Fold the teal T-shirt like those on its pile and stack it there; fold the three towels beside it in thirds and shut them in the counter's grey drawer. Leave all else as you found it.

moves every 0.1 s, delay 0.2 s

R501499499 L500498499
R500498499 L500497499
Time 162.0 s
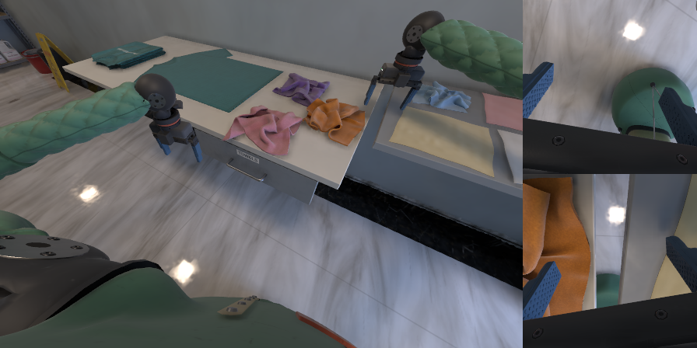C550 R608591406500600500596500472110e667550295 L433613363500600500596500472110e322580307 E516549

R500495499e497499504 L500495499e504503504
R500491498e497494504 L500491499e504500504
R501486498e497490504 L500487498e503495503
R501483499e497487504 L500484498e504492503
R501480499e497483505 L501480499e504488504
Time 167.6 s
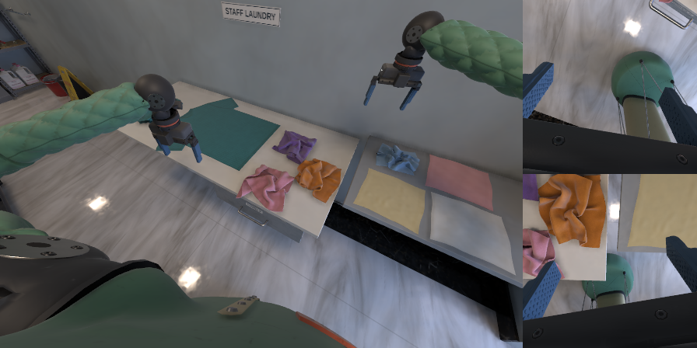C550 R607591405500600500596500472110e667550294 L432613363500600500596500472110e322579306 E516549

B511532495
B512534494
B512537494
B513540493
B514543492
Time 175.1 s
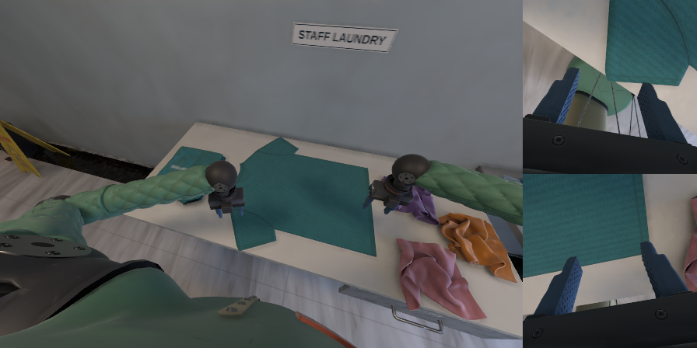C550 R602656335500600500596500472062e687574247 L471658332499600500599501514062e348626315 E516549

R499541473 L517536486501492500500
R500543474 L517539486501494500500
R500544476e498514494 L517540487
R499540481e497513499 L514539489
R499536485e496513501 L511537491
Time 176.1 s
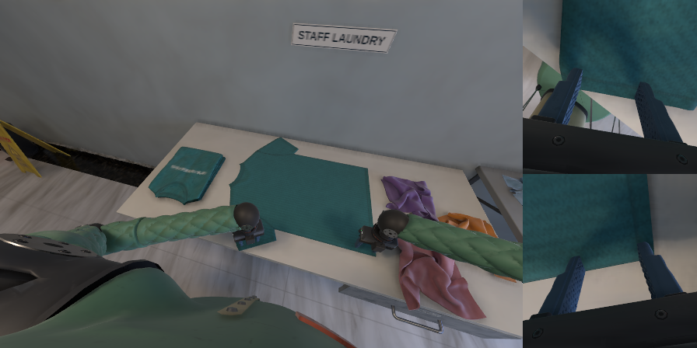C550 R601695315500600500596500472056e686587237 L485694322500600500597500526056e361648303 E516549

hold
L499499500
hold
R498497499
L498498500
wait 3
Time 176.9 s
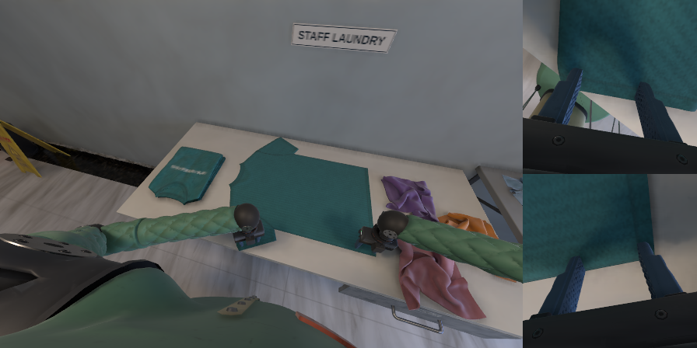C550 R601695315500600500596500472056e686587237 L485694322500600500597500526056e361648303 E516549

L499500499
R499501500 L499502499
R499503500 L499504499
R499504499 L499505500
R499504499 L499505500
R499504499 L499505499
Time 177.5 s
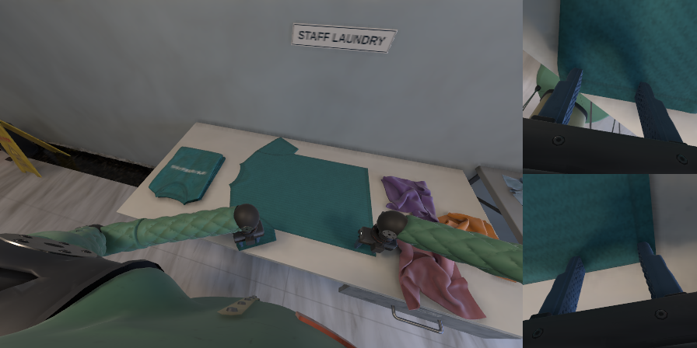C550 R601696316500600500596500472056e685588237 L485696322500600500597500526056e361648303 E516549

R499503500 L499503499
R499500500500500500497 L499501499500500500497
R499498499500500500509 L499499499
hold
R499499500
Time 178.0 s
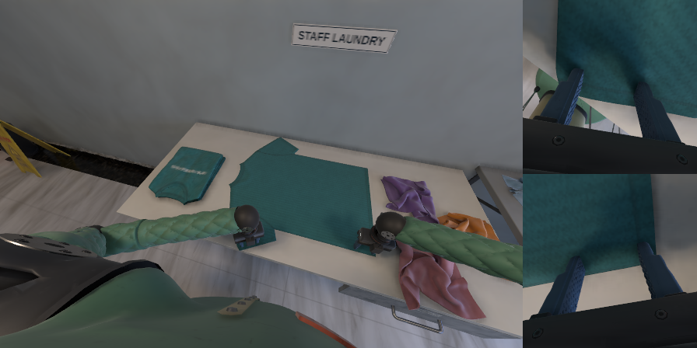C550 R601697316500600500596500472055e685589238 L485697322500600501597500526053e361649302 E516549

R499499500
hold
hold
L499500499500500500503
hold
R499500499
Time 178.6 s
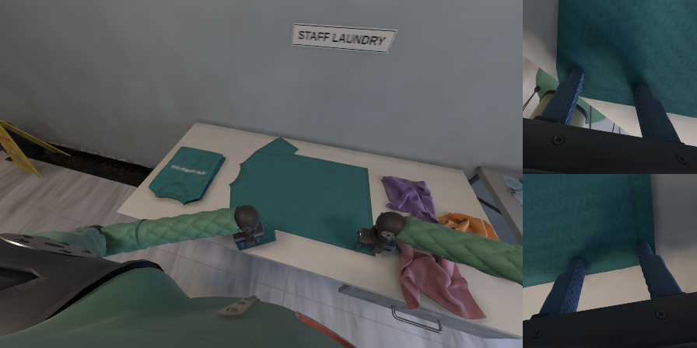C550 R601697315500600500596500472055e685589238 L485697322500600500597500526053e361649302 E516549

L499501500500500500497
R499501500
L499501499
hold
hold
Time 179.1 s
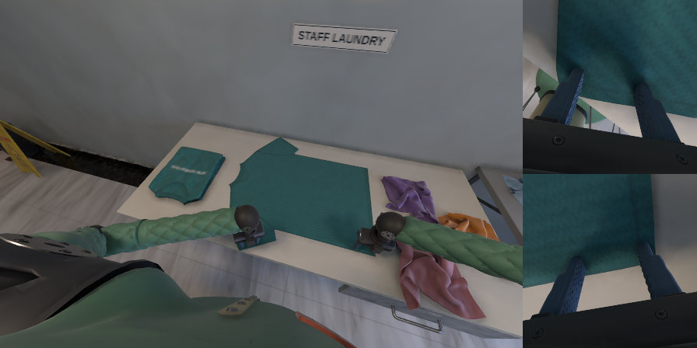C550 R601697316500600500596500472055e685589238 L485697322500600500597500526053e361649302 E516549

hold
R498501499500500500493 L499501499499500500495
R497501500 L501502500
R496500500500500500490 L502501500500500500490
R495501500500500500494 L503501500
R495501500500500501490 L502501500500500500496
R495501500 L503501501
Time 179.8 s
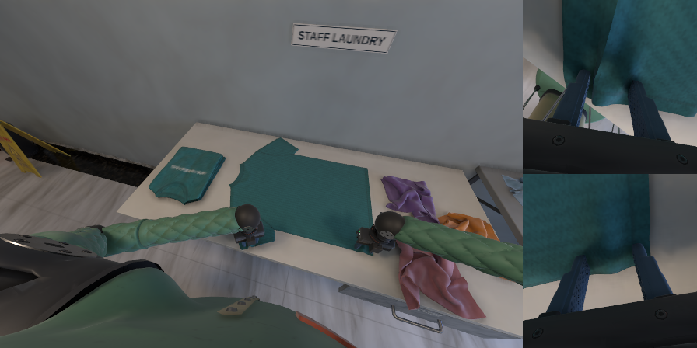C550 R601697316500600500596500472045e685589239 L486697323500600500597500526040e362649303 E516549

R495501501500500500494 L503501501500500500493
R494500501 L503501501
R494501501500500500494 L502501500500500500494
R495501500 L502502500
R495500500500500500493 L503501500500500500494
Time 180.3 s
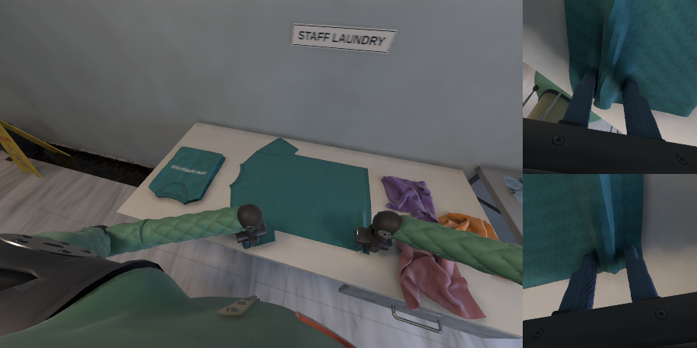C550 R599697317500600500596500472029e684590240 L488697323500600500597500526029e364651303 E516549

R495501500 L503501501
R495501500500500501494 L503502501500500500494
R495501500 L503501501
R495501500500500500496 L503501500500499500496
R495501500 L502502500
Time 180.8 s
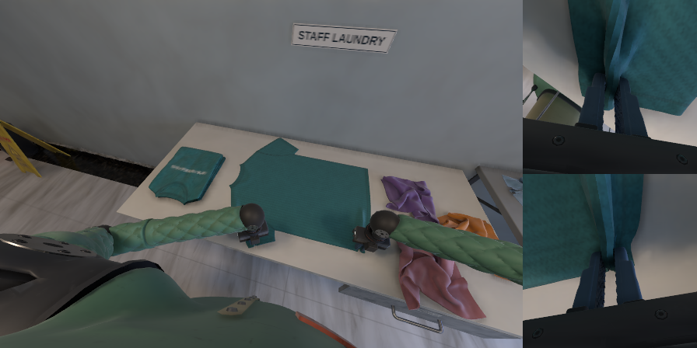C550 R597697317500600500596500471011e684591241 L490697324500600500597500526011e366652304 E516549

R494501500 L502502500
R494501501 L502502500
R495501501 L502501500
L501501500
R498501499 L500502500
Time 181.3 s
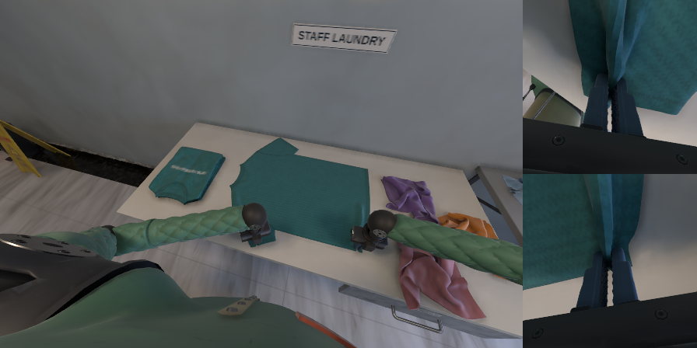C550 R595697318500600500596500471007e683592243 L491697324500600500596500527006e368653304 E516549

hold
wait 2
R498498499499500501500 L500495500499501500500
R498494500497500501500 L500488502497501500500
R499490502495500502500 L501478504495500501500
R500485503493500502500 L501470506494500502500e511497518
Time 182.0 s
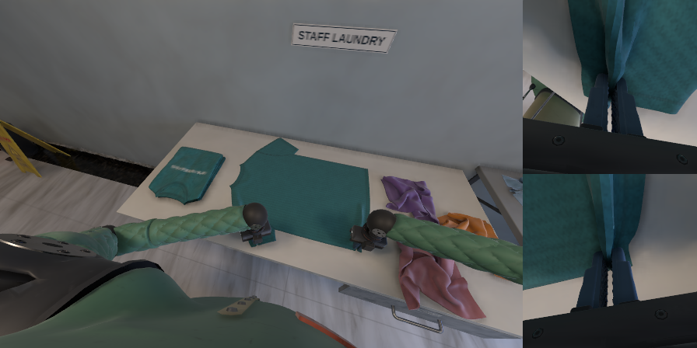C550 R595697318500600500596500471006e683592243 L492697324499600499596501526006e368653305 E516549

R500482504492500502495 L502466510493500502500e511487533
R500480506492499502500 L503463513492500502500e509475547
R501480508492500503500 L503463517491500503500e509467554
R502482509492500502500 L504465519491500503500e510464552
R503482511492500502500 L505467522492500503500e510462551
